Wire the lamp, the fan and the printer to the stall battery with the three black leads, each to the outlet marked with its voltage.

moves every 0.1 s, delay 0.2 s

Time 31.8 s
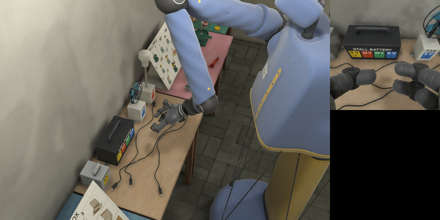C546 R489817535434570525538502593026t500475659i515523660m485523660e507661546

R501519499e499521503
R501519499e499521503
R501519499e499522503
R502519499e499522504
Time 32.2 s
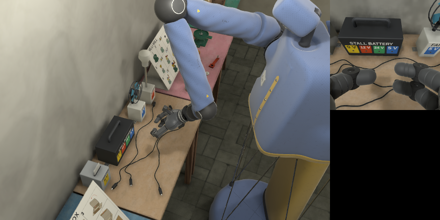C546 R489827535434570525538502593026t500475659i515523660m485523660e507673546

R501521499e498523503
R501520499e498522503
R501517499e499519504
R501513500e501515506
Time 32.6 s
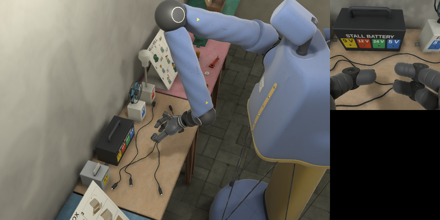C546 R489836535434570525538502593026t500475659i515523660m485523660e507679546

R501508500e501510505
hold
hold
hold
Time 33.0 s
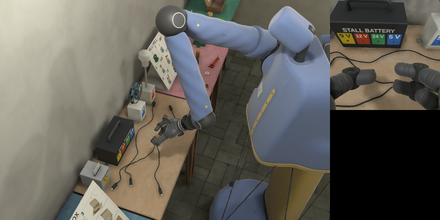C546 R489840536433570525538503593026t500475659i515523660m485523660e508686547

hold
hold
R504500505500502499500
R506501512500505498500
R510502523499508496500
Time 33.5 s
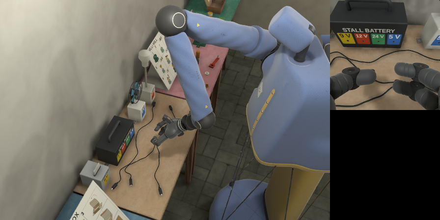C546 R489841536434570526538502592026t500475659i515523660m485523660e507686548

R513503534497511495500
R516504542497513494500
R516505546496515493500e493497550
R517505547496516493500
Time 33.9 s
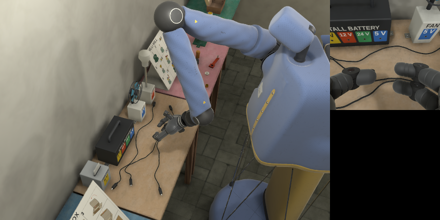C546 R493842545440574531548502588026t500475659i515523660m485523660e505685556

R517504546496516493500
R517504546495515493500
R517504547495515494500e501499570
R517505547495515494500e505500571
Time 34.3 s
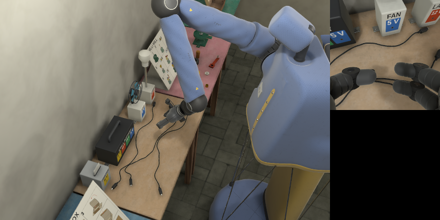C546 R501845568458582538569501573026t500475659i515523660m485523660e502684586

R516506546495515494500e509502574
R514508546494516495500e513506578
R512511543493516495500e517509577
R507517537493516496500e515517571
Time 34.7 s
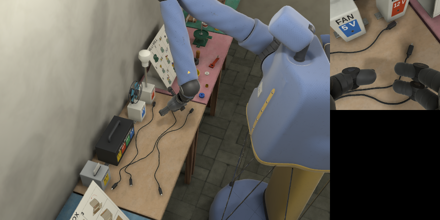C546 R508847586472588539581501558026t500475659i515523660m485523660e505684608

R501522529494514496500e512528566
R498522519495511497500e510536559
R496518512496509498500e509537550
R497512507498506499500e507531537
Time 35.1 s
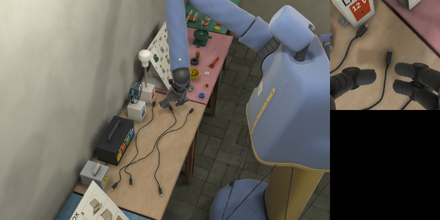C546 R511855602486593534592500538026t500475659i515523660m485523660e511690638

R499506504499503500500e505522524
R500502500e503512514
hold
hold
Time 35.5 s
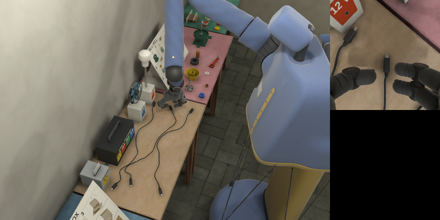C546 R510862607491595531596499529026t500475659i515523660m485523660e514703654

hold
R501500500
R501502500500501500500e502511510
R502503500e503517514
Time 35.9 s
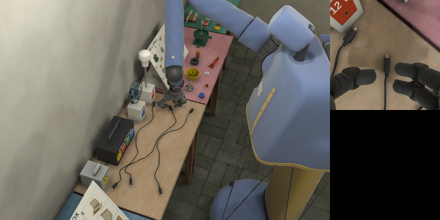C546 R510862607491595531596500529026t500475659i515523660m485523660e513703655

R502503500e503518514
R502503500e502517513
R502504500e502517512
R502504500e502517511
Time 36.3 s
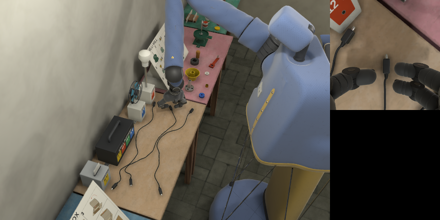C546 R510863607491595531596499528026t500475659i515523660m485523660e514708658

R502504500e503518513
R501503500500501501500e503515511
R501503500
R501503500
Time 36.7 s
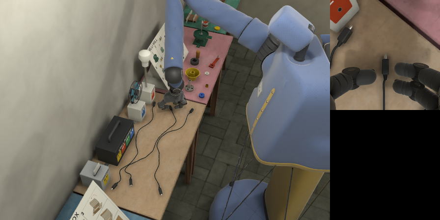C546 R510866608491595531596499528026t500475659i515523660m485523660e514716663

R501503499
R501504499
R501503499
R501502499
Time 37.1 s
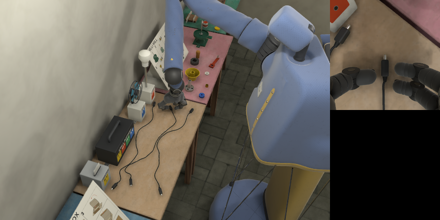C546 R510868608491595531596500527026t500475659i515523660m485523660e514718663

R501502499
R501502499
R501502499
R501502499
